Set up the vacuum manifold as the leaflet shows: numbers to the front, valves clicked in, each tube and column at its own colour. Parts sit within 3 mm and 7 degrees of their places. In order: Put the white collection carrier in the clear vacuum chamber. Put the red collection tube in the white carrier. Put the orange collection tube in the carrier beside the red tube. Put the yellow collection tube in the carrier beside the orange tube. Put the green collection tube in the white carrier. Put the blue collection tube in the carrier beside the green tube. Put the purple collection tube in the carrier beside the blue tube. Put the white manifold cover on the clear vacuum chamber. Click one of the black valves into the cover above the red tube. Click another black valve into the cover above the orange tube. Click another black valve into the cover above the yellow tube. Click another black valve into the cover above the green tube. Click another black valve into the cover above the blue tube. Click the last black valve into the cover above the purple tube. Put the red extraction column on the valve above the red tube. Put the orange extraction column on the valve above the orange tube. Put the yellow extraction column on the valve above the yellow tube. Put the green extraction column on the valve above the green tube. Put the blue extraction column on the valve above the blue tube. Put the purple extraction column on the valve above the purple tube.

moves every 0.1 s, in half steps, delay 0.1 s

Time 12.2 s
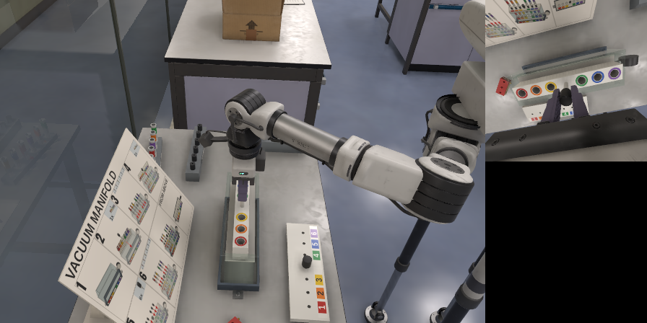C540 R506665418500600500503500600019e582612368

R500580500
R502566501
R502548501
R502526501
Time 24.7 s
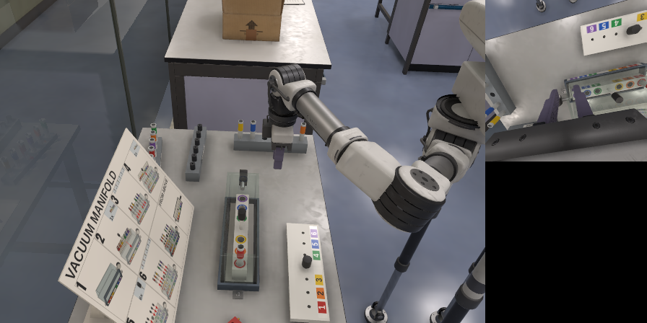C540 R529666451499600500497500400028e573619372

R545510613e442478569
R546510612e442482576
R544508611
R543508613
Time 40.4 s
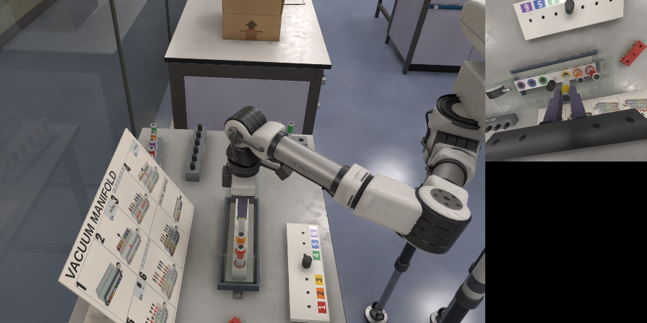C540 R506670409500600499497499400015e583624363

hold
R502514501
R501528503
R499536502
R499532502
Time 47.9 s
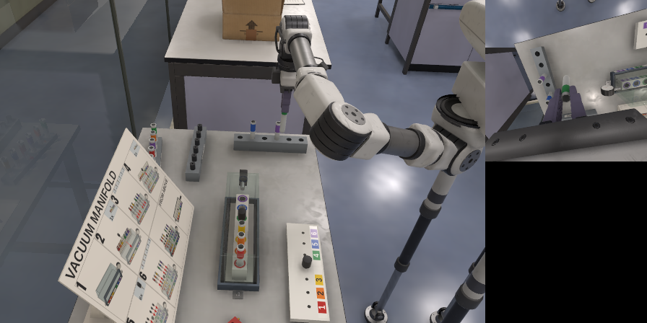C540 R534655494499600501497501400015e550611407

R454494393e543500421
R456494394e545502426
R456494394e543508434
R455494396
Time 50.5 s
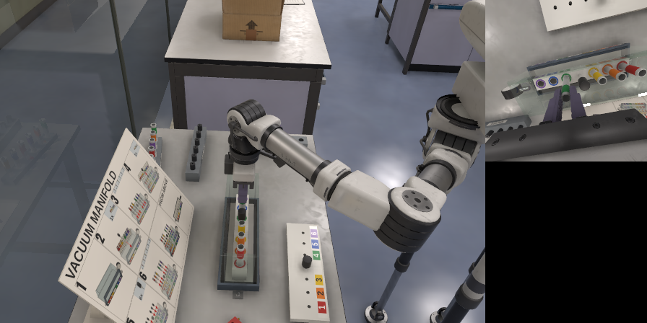C540 R506676427499600500497499400015e575630368

R500532500500500500510
R502518501502500501507
hold
R500500500500500500500
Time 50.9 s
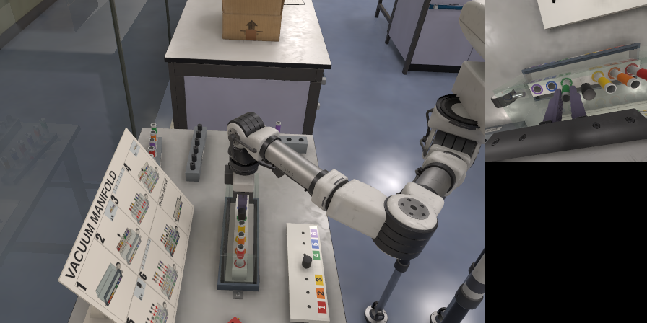C540 R506684427499600500498500400015e575633367

hold
hold
hold
R500500500
hold
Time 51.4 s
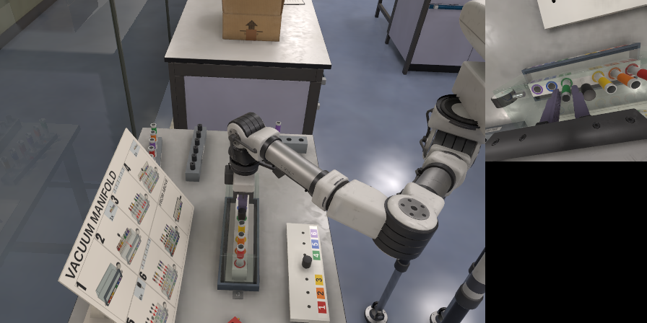C540 R506684427499600500498500400022e575633367

hold
R500484500
R500464500500500500506
R500434504
R501416516
R504418545
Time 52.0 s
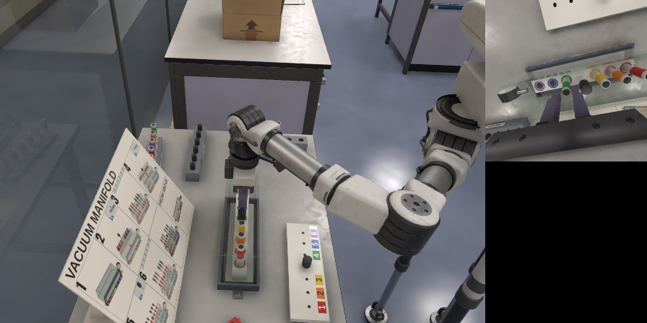C540 R506680427499600500498500400022e575630368

R505440577
R508468601
R510490611
R512506612
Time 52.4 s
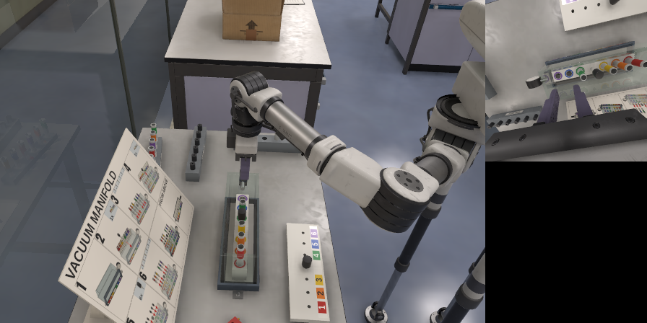C540 R507665437499600500498500400028e569622375

R512512612
R510514611
R510516611
R510516611
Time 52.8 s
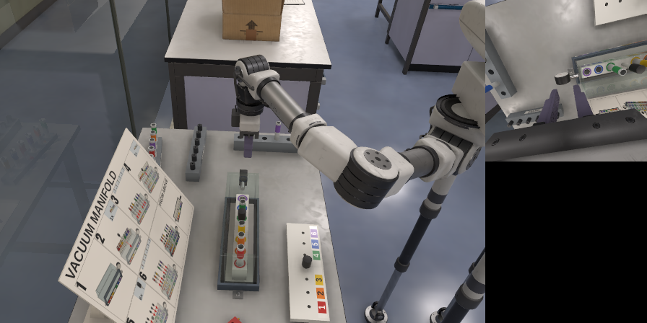C540 R509666460499600500498500400028e558621387

R512516612
R512514612
R510516611500500500500
R509516613
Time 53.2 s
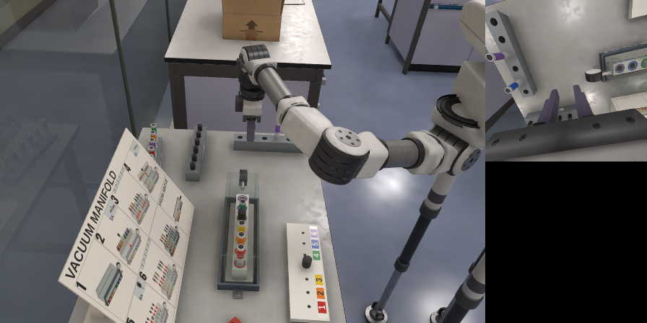C540 R512670485499600500498500400028e549621402

R510518611
R511518609
R509522599
R507522573
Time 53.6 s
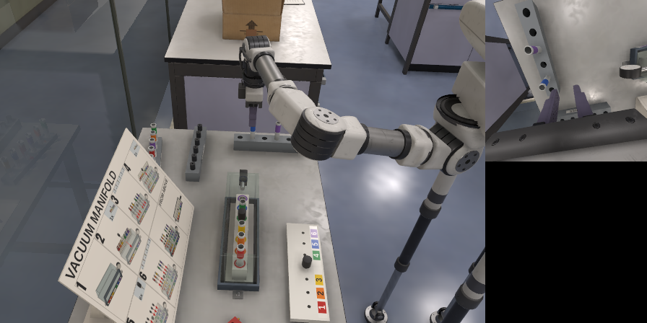C540 R514673507499600500498500400028e542622421

R505522543
R501514519
hold
hold
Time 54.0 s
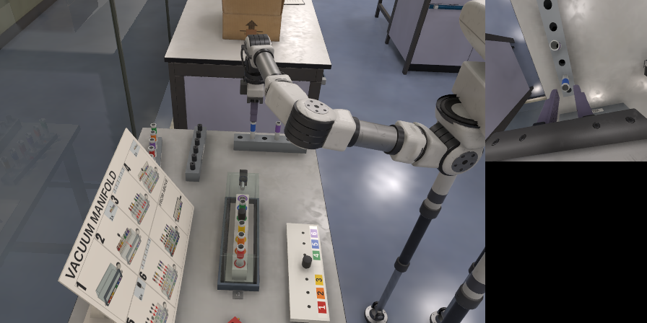C540 R515677518499600500498500400028e541624431

hold
R501518498
R501534498
R501546498
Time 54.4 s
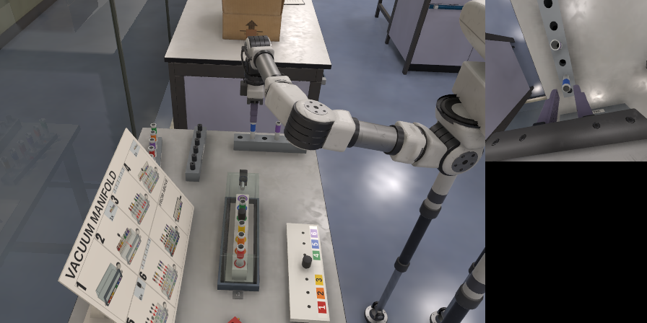C540 R515679518499600500498500400028e540624431

R500542500
R500528500
hold
hold
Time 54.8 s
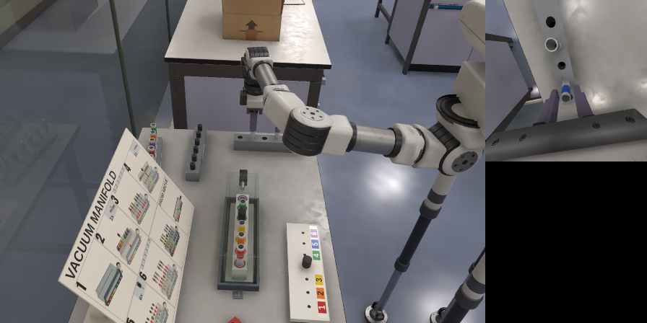C540 R515686518499600500498500400028e540628430

R500498500500500500472
hold
hold
hold
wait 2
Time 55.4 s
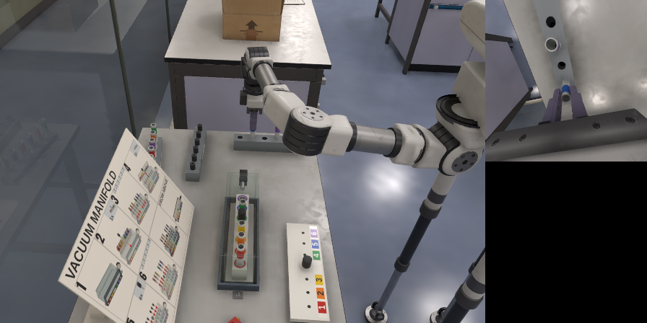C540 R515686518499600500498500400015e540628430

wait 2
R500486500
R500466500
R500434500
R499412497
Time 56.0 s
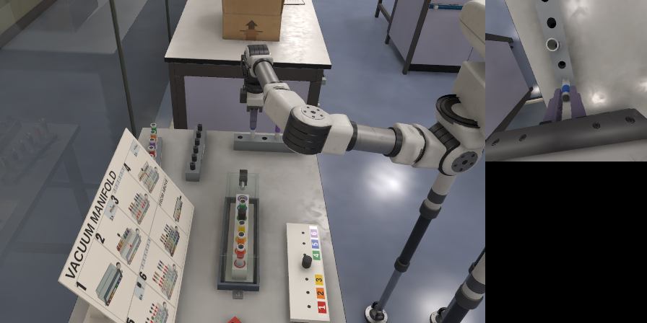C540 R515684518499600500498500400015e540627430

R498398487
R496400469
R493416440
R491438414
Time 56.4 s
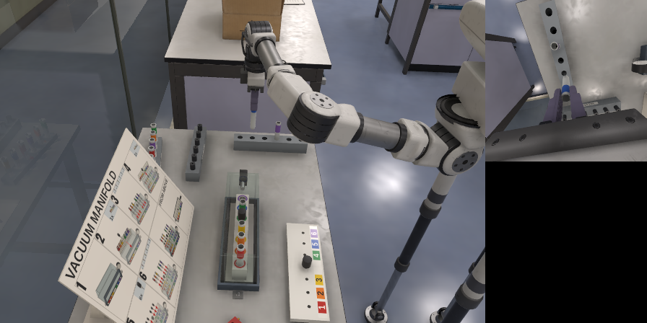C540 R514664515499600500498500400015e542618429

R489462400
R488476392
R487486390
R488490388
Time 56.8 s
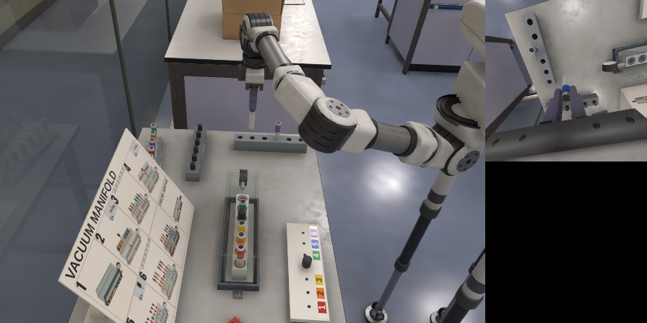C540 R512655497499600500497500400015e547614414

R490492389
R490494389
R490494389
R488494388
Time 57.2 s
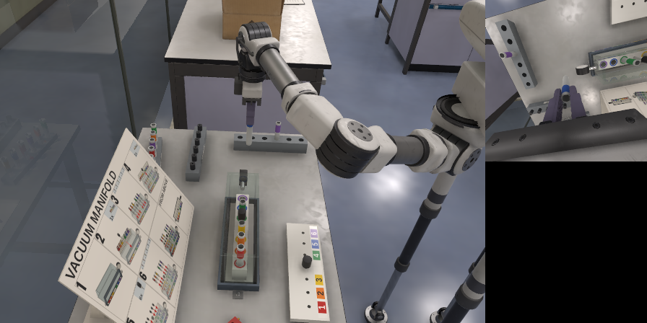C540 R510653474499600500498500400015e554615397

R487496390
R489502391
R491516392e549508440
R490532398e555492445
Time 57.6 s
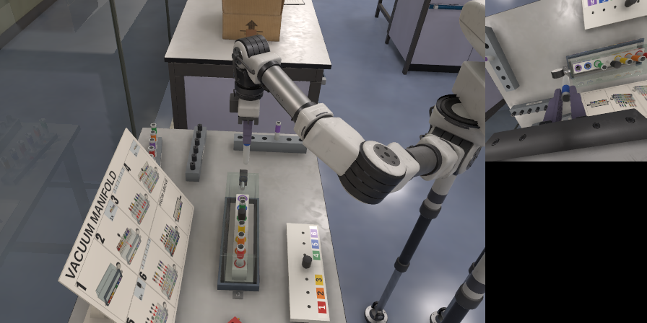C540 R508653452499600500498500400015e563618383

R492558424e542500459
R495576453
R498572478
R499550493
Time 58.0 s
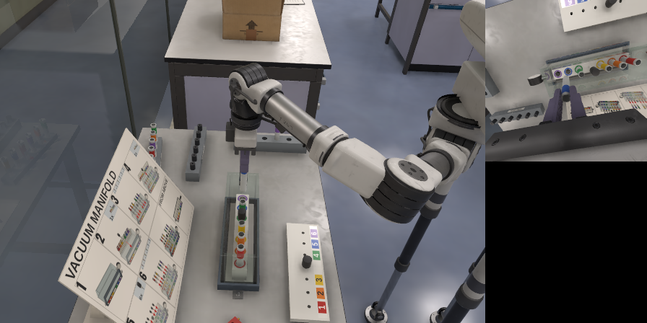C540 R506663436499600500498499400015e571619374

R501524498
hold
hold
hold
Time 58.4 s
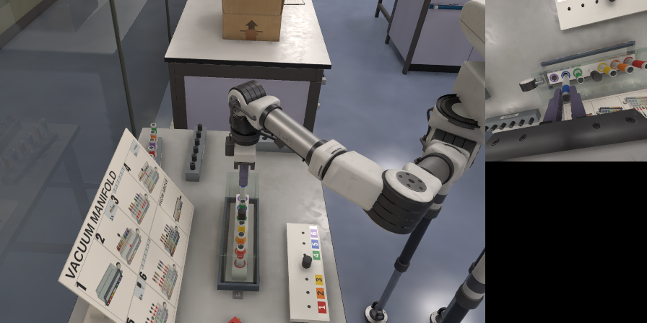C540 R506670435499600499498499400015e571623372

R499514502
R499528502
R501536503
R502532501
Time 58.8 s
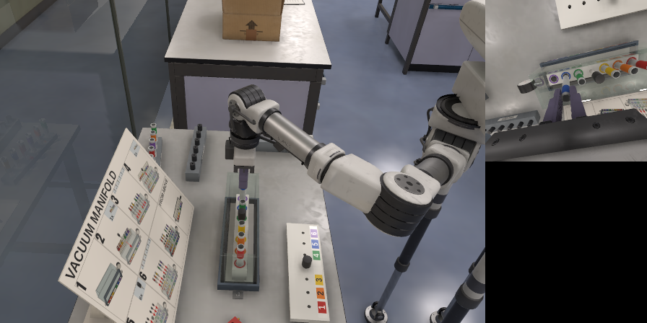C540 R506673435499600499498499400015e571624372

R500536500
R500544500
R500542500
R500532500500500500510
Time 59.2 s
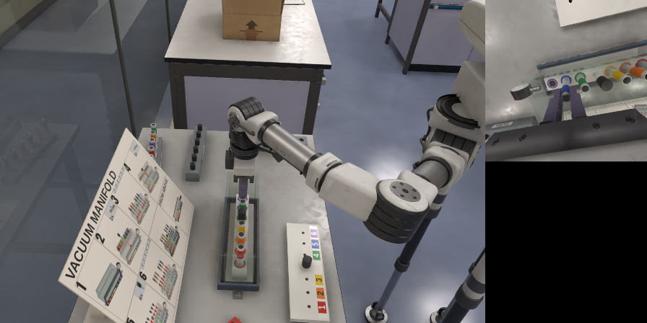C540 R506681435499600499498499400015e571628371

R500518500500500500507
hold
hold
hold
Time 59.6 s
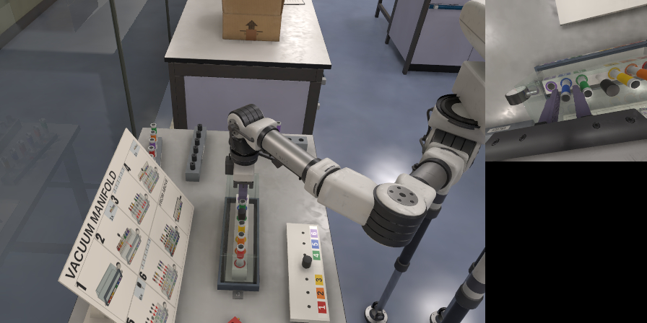C540 R506684435499600499498499400025e571630371

hold
hold
hold
R500484500
R500466500500500500506
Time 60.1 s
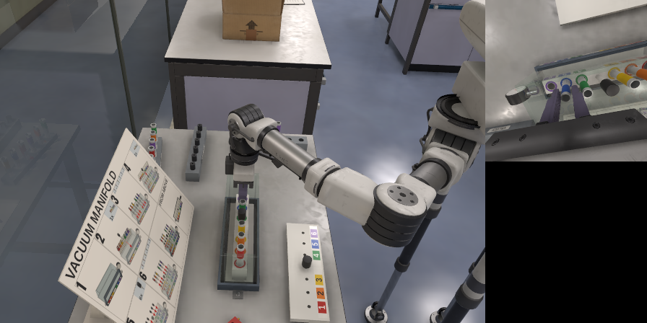C540 R506684435499600499498499400022e571630371

R501436503
R504418513
R510418541
R518436570
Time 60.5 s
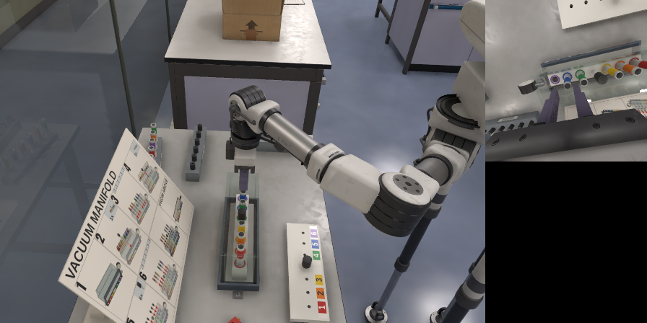C540 R507671437499600499498499400028e571624372

R524464593
R528484602
R530500606
R533508605
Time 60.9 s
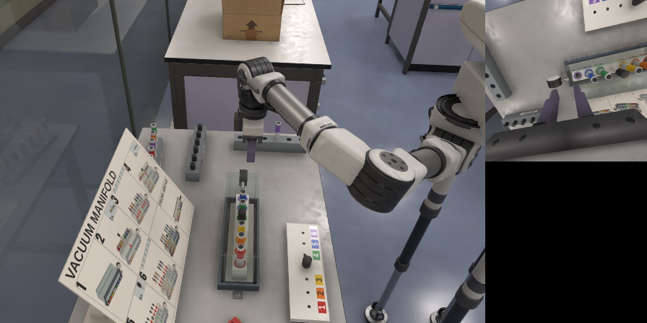C540 R512664455499600499498499400028e565618380

R533512605
R534512603
R534512603
R536512604
